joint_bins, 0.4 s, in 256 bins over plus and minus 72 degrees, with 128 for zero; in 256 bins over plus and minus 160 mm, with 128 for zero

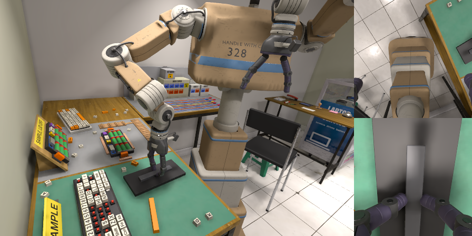R joints 35 54 -68 102 -69 -34 95, 264 -350 29, 0 0 -100, 86 51 0, 15, tips 0 -15 146, 0 16 146. L joints 120 -14 -91 90 -81 29 -75, 283 -27 380, 0 0 -100, 0 -100 0, 126, tips 0 75 146, 0 -74 147. Torso joints 638. Base. Camera 827 -379 482, -91 14 -38, 10 99 11

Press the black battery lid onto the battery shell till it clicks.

126 142 130 147 125 131 127 0 128 128 128 128 128 128 128 128 128 128 128 128 128 255 128 128 128 128 128 128 128 128 128 128
